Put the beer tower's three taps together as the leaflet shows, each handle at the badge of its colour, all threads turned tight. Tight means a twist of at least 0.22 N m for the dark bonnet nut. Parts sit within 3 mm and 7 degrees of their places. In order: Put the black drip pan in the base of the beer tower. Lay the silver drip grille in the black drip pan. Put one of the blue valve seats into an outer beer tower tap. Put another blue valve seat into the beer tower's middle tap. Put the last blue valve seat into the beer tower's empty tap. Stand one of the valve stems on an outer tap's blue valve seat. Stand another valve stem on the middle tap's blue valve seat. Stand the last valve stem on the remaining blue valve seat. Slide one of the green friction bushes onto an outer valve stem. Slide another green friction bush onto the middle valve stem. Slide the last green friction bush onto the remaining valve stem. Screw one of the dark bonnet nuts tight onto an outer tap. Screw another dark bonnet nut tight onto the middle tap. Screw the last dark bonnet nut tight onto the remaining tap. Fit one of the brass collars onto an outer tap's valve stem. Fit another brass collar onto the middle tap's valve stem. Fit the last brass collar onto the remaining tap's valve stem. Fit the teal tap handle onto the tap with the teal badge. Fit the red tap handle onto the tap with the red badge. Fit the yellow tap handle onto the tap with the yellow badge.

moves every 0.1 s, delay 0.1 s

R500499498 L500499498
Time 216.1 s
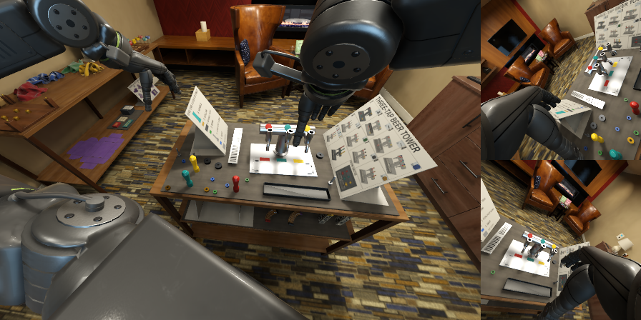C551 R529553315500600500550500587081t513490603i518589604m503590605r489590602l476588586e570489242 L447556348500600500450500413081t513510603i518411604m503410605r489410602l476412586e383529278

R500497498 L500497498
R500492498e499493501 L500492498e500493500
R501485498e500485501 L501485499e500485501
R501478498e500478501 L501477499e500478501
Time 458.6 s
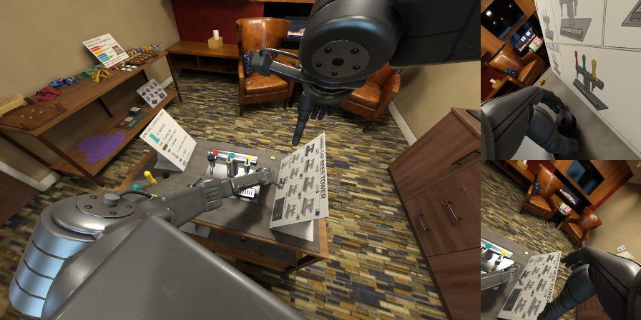C551 R528553315500600500550500587081t513490603i518589604m503590605r489590602l476588586e569488242 L536689368500600500461500408054t512494605i520427605m505427605r492466555l482467550e470612308

hold
Lt500497500i500504500m500503500
Lt500495500i500506500m500505500
Lm500505500
Lt500495500i500505500m500505500
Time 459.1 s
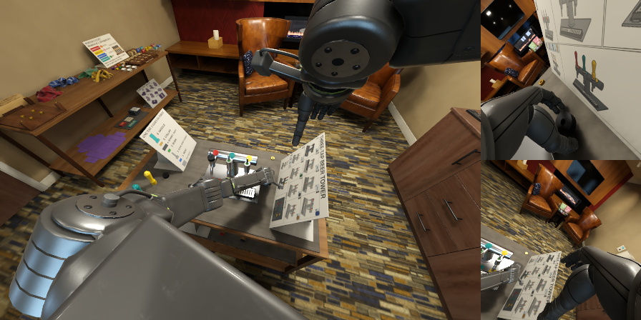C551 R528553315500600500550500587081t513490603i518589604m503590605r489590602l476588586e569488242 L536689368500600500461500408047t512491605i520432605m505431606r492466555l482467550e471612308

Lt500496500i500505500m500505500
Lt500496500i500505500m500505500
Lt500496500i500505500m500505500
Lt500496500i500504500m500506500
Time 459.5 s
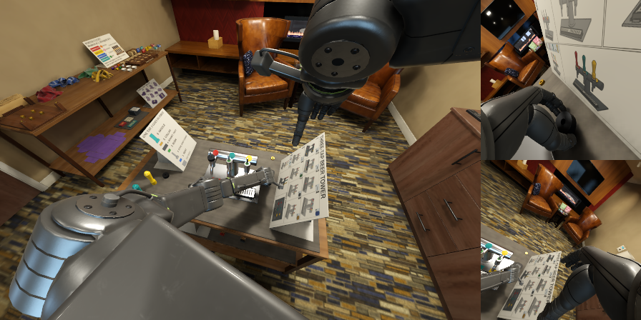C551 R528553315500600500550500587081t513490603i518589604m503590605r489590602l476588586e569488242 L536689368500600500461500408036t512486605i520438605m505437606r492466555l482467550e471612308

Lt500496500i500504500m500506500
Lt500495500i500504500m500506500
Lt500501500i500505500m500500499
Lt500495499i500501500m500503499
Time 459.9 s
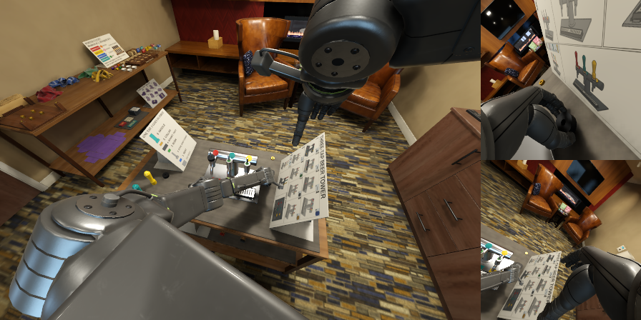C551 R528553315500600500550500587081t513490603i518589604m503590605r489590602l476588586e569488242 L536689368500600500461500408030t513484605i520441605m505442606r492466555l482467550e471612308

Lt501489498i499503499m500505498r500500498l500500498
Lt501488498i499502499l501500498
L500497499i499503499r500500497
L501487500i500504499m500506498l501499498e495497506
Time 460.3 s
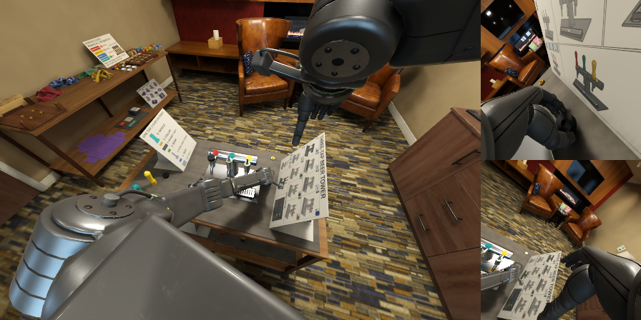C551 R528553315500600500550500587081t513490603i518589604m503590605r489590602l476588586e569488242 L536689368500600500461500408029t513483604i520442605m505442606r492466554l482467548e471612308

L504474501i500505499r500500498e489495509
L509458504501501500500r500500498l500500498
L513445507501503500500t500489498r500500498l500500498
L513436510501504500500t501487498i499505499m500507498r500500498
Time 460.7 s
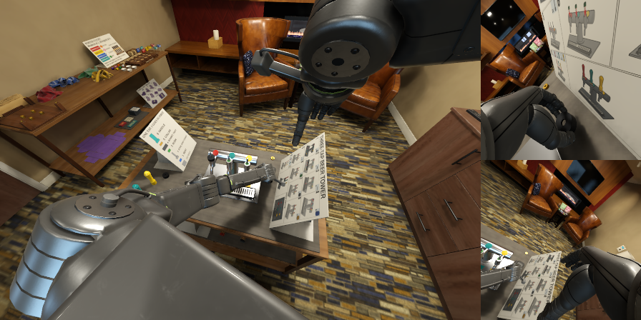C551 R528553315500600500550500587081t513490603i518589604m503590605r489590602l476588586e569488242 L538679369500600501460501408029t513483605i520442605m505442605r492466551l482467546e466610312

L509432510501505499500t501486497i499506499m500508498r500500498l500500498
L499431510501505499500t501485497r500499498
L487433510501506499500l500499498e474480521
L472438508500506500500m500508497l500499499e463480520
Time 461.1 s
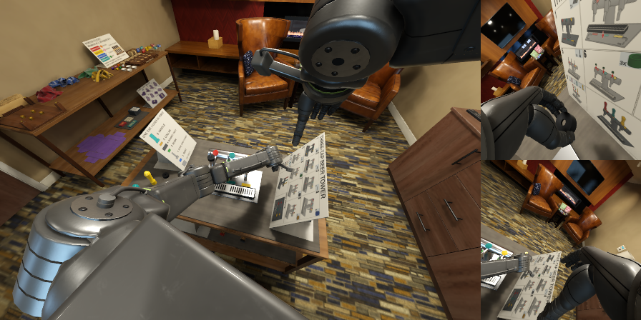C551 R528553315500600500550500587081t513490603i518589604m503590605r489590602l476588586e569488242 L540655373501600502455503411028t513483605i520442605m505442606r492466549l482467544e459604318

L459445506500507500500r499499499e454480516
L447454502500507501500
L440463499499506501500
L435471495499506501500
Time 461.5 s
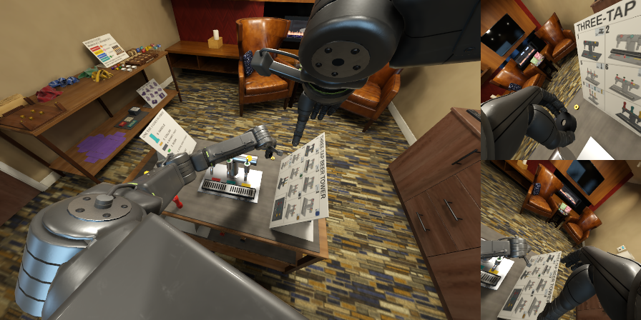C551 R528553315500600500550500587081t513490603i518589604m503590605r489590602l476588586e569488242 L525636375501600503448503415028t513483605i520442605m505442606r491465548l482466543e440598322

L434477492498506501500
L433481489498506501500
L434483486498505501500
L440485483498504501500
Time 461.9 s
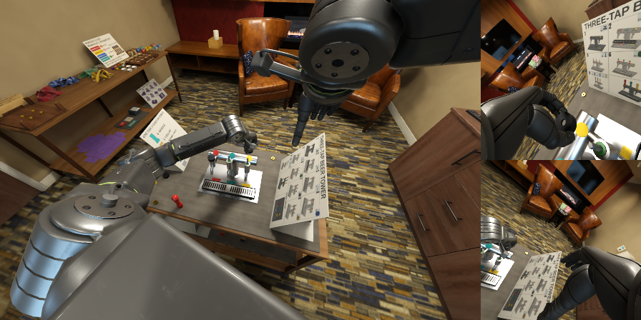C551 R529553315500600500550500587081t513490603i518589604m503590605r489590602l476588586e569488242 L502628373501600502442502419028t513483605i520442605m505442606r491465548l482466543e417589318

L450488482498503501500
L467498486
L484508492
L495510496t501488498i499505499m500507498r500499499l500499499
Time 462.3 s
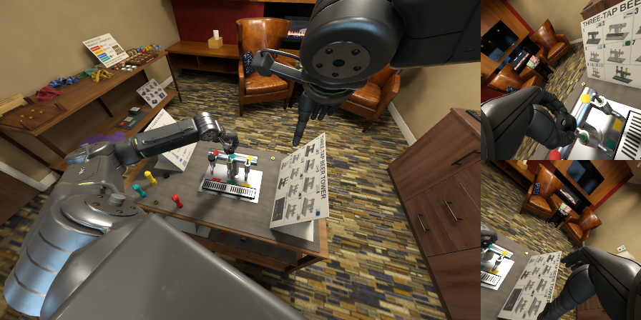C551 R529553315500600500550500587081t513490603i518589604m503590605r489590602l476588586e570488242 L485626368500600501439500421028t513483605i520442605m505442606r491465548l482466543e405581313

R502500499 Lt501490498i499504499m500506498
L500501499
hold
Lt500489498
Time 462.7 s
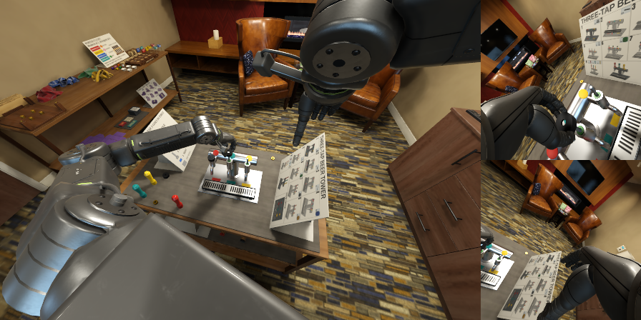C551 R529553315500600500550501587081t513490603i518589604m503590605r489590602l476588586e570488242 L484628367500600500439500421029t513483605i520442605m505442606r491464547l482465542e404581313

hold
hold
L501499498
hold
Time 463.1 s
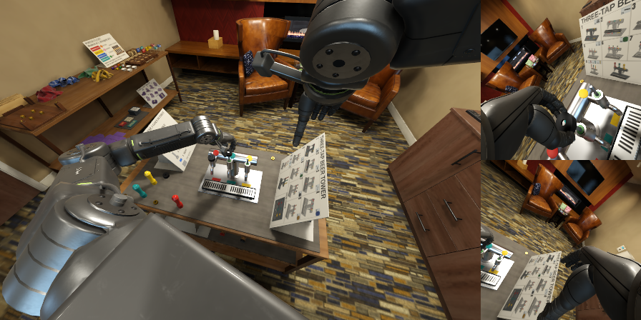C551 R529553315500600500550500587081t513490603i518589604m503590605r489590602l476588586e570488242 L485628367500600500439500421029t513483605i520442605m505442606r491464547l482465542e404581313

L501499498
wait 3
L501500499
L501501500
L501503499
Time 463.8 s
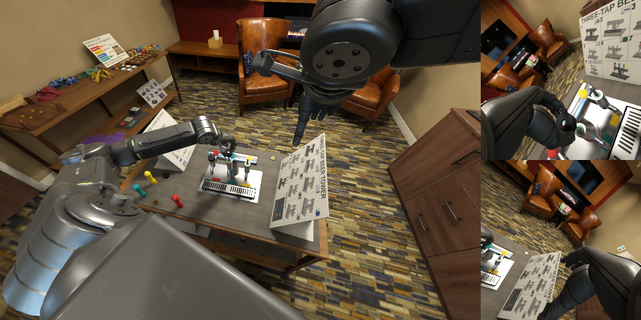C551 R529553315500600500550500587081t513490603i518589604m503590605r489590602l476588586e570488242 L485628367500600500439500421029t513483605i520442605m505442606r491464547l482465542e404581313

L501505499
L501506498
L500506498
L500506498
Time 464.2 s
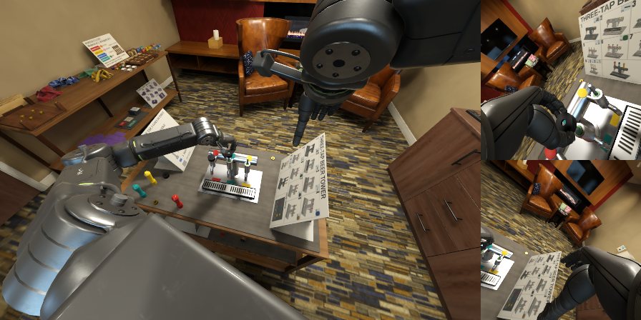C551 R529553315500600500550500587081t513490603i518589604m503590605r489590602l476588586e570488242 L485630367500600500439500421029t513483605i520442605m505442606r491464547l482465542e405582313

L500506498
L500506499
L500505499
L500505499
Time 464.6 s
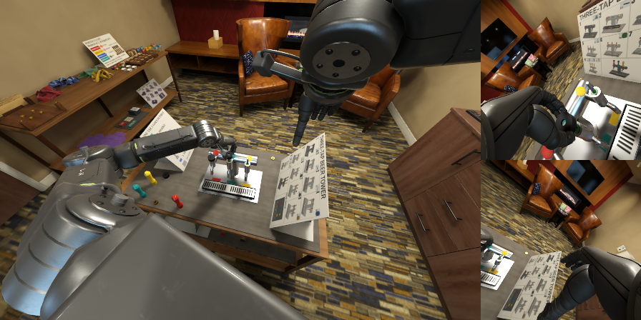C551 R529553315500600500550500587081t513490603i518589604m503590605r489590602l476588586e570488242 L485633367500600500439500421029t513483605i520442605m505442606r491464547l482465542e405583312

L501506498
L501506498
L501506498
L500505498
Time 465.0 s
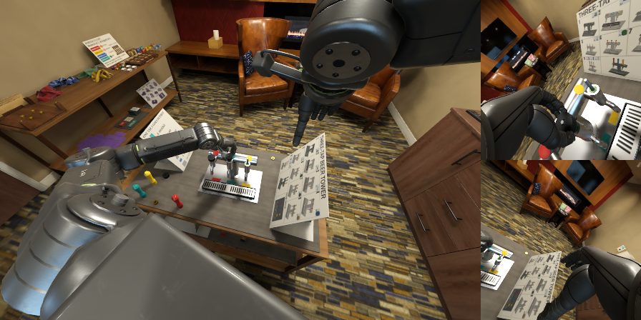C551 R529553315500600500550500587081t513490603i518589604m503590605r489590602l476588586e570488242 L485635367500600500439500421029t513483605i520442605m505442606r491464547l482465542e405584312

L500505498
L500506499
L501506499
L500506499
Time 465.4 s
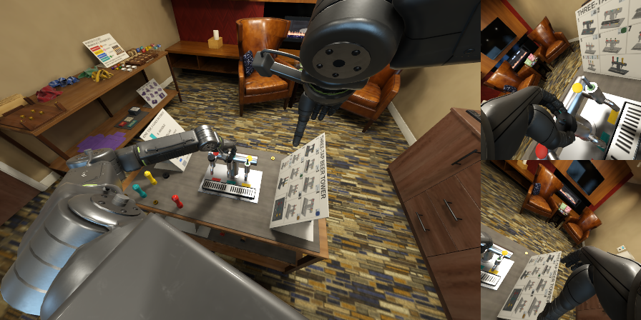C551 R529553315500600500550500587081t513490603i518589604m503590605r489590602l476588586e570488242 L485638367500600500439500421029t513483605i520442605m505442606r491464547l482465542e406585312

L500506498
L500506498
L501505498
L501504498
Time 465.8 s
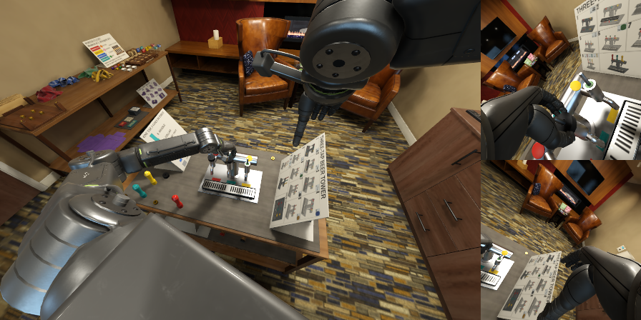C551 R529553315500600500550500587081t513490603i518589604m503590605r489590602l476588586e570488242 L485640367500600500439500421029t513483605i520442605m505442606r491464547l482465542e406587311

Le501499502
hold
L501499499t501487497i500505499
hold
